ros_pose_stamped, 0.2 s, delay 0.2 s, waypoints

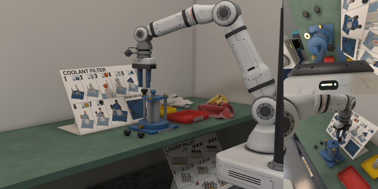R 558 186 192, -1 1 -100, 100 1 -1, 38. Camera -603 1277 401, 72 -67 -16, -68 -73 -1
pose: {position: {x: 0.5577, y: 0.1861, z: 0.1919}, orientation: {x: -0.705, y: -0.709, z: -0.001, w: 0.006}}
gripper: {position: 0.0381}

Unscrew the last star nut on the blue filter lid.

pose: {position: {x: 0.5570, y: 0.1859, z: 0.1686}, orientation: {x: -0.703, y: -0.711, z: 0.000, w: 0.005}}
